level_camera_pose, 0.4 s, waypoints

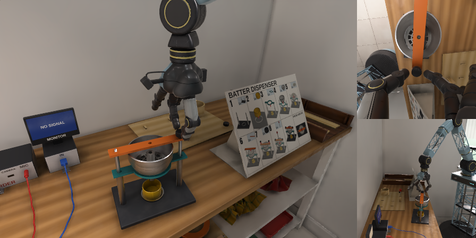R 13 293 501, 1 100 0, -42 0 91, 35, tips 0 -30 176, 30 124 157, 0 28 178, -30 120 161. Camera 520, 1 47 88, 100 -2 0
R503573375501600500458500591035t500500500i500500500m500500500r500500500

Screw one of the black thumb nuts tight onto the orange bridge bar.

R503573375501600499406501535035r500504496
